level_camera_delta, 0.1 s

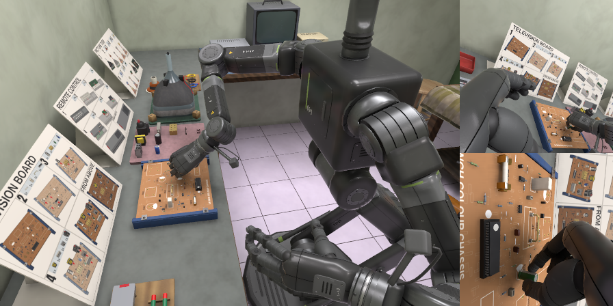R -174 641 752, -44 77 46, -65 8 -75, 3, tips 15 31 125, 16 55 126, 6 43 71, -10 41 63, -21 39 57. L 90 404 323, -23 27 94, 97 7 22, 96, tips 15 12 123, 21 -106 124, 4 -106 125, -13 -107 122, -28 -104 102. Base. Camera 685, 0 60 80, 100 1 0

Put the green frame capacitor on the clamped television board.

R500502500501500499497t501503499i500496499m500500501r500500500l500500501 L500500500500500500500t500500500i500500500m500500500 B500500500
